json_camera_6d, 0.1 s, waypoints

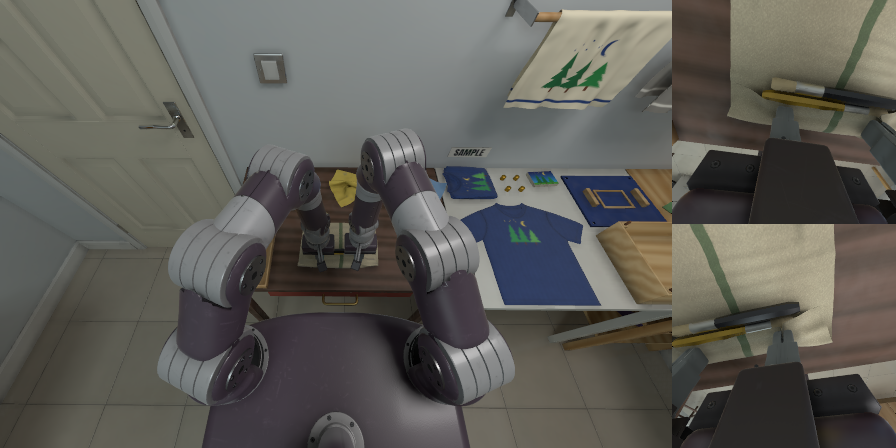R 74 111 880, 1 53 85, 100 1 -2, 2. L -52 112 881, 0 52 85, 100 1 -1, 0. Base. Head 0 57. Camera 1616, 0 -54 -84
{"right": {"position": [0.074, 0.111, 0.880], "rotation": [0.023, -0.845, 0.534, 1.000, 0.013, -0.022], "gripper": 0.002}, "left": {"position": [-0.052, 0.112, 0.881], "rotation": [0.013, -0.851, 0.524, 1.000, 0.009, -0.010], "gripper": 0.000}, "base": [0.000, 0.000, 0.000], "head": [0.002, 1.001]}

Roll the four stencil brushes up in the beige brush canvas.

{"right": {"position": [0.074, 0.112, 0.882], "rotation": [0.025, -0.847, 0.531, 1.000, 0.015, -0.023], "gripper": 0.000}, "left": {"position": [-0.052, 0.113, 0.882], "rotation": [0.012, -0.851, 0.525, 1.000, 0.011, -0.004], "gripper": 0.000}, "base": [0.001, 0.000, 0.001], "head": [0.018, 1.001]}
